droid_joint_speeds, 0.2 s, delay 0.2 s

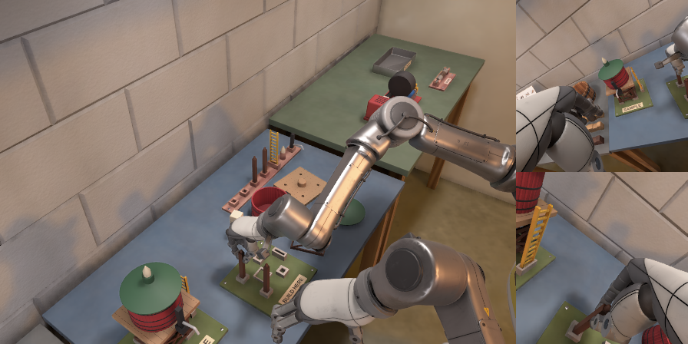R joints 110 27 -108 83 75 -68 106, 771 11 103, 4 -2 -100, 93 -36 5, 0, tips 17 41 134, 17 61 135, 7 49 68, -11 47 60. L joints 88 85 -46 124 90 -92 61, 555 302 331, 0 0 -100, -100 0 0, 104, tips 9 10 133, 25 -112 135, 6 -113 135, -11 -113 131. Torso joints 516. Base. Camera 558 683 969, 19 -74 -64, -97 -24 -1

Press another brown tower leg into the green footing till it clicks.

[-0.04, -0.02, -0.01, -0.03, -0.02, 0.01, 0.00, 1.00, 0.000, 0.000, 0.000, 0.000, 0.000, 0.000, 0.000, 0.000, 0.000, 0.000, 0.000, 0.000, 0.00, -0.01, -0.01, -0.02, -0.01, 0.00, -0.01, 0.00, 0.000, 0.000, 0.000, 0.000, 0.000, 0.000, 0.000, 0.000, 0.000, 0.000, 0.000, 0.000, -0.001, 0.000, 0.000, 0.00]
